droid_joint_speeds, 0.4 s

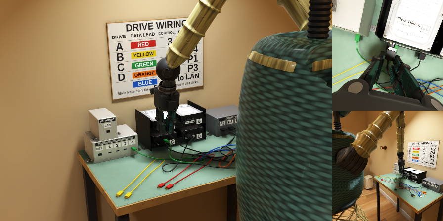R joints 139 -1 23 110 -41 -28 59, 710 -20 110, 17 -2 -99, -10 -99 0, 23. Torso joints 596. Base. Camera -493 692 619, 82 -49 -30, -52 -85 -3

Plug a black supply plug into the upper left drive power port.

[-0.04, 0.01, 0.00, -0.06, 0.01, -0.03, -0.03, 0.87, 0.000, 0.000, 0.000, 0.000]
